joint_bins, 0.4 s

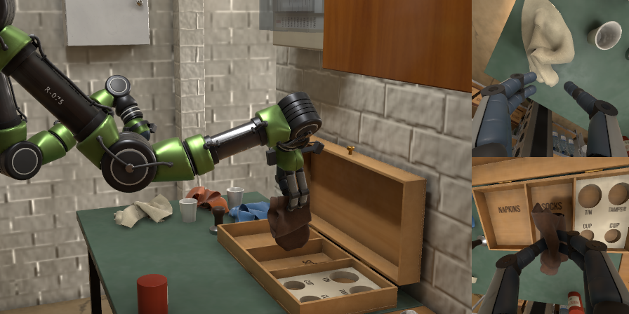R joints 9 35 74 50 -102 91, 695 -208 180, 17 14 -98, 3 -99 -13, 9, tips 0 -10 144, 12 15 146, -12 16 146. L joints 24 3 118 42 -108 117, 461 308 147, 0 -1 -100, 53 -85 1, 43, tips 0 30 146, 12 -29 146, -12 -29 147. Torso joints 657. Base. Camera 109 -1396 586, 35 91 -23, 93 -36 0

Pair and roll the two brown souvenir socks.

128 128 129 128 128 129 0 128 128 128 128 128 128 128 128 128 128 134 136 132 117 139 86 128 128 128 128 128 128 128 128 128 108 128 128 128
